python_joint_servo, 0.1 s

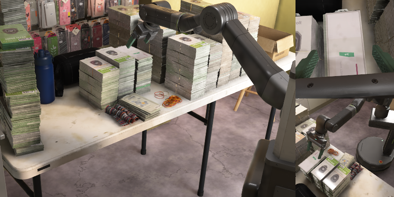R joints -64 68 25 1 52 -2, 491 758 232, 24 53 -81, 91 -41 0, 99. Torso joints 437. Camera -1184 51 908, 83 32 -47, 38 -92 5
arm.servo_j([-1.124, 1.187, 0.432, 0.018, 0.900, -0.029])
arm.gripper.move(0.099)
torso.move(0.437)

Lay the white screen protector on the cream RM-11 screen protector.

arm.servo_j([-1.124, 1.097, 0.515, 0.013, 0.917, -0.029])
arm.gripper.move(0.110)
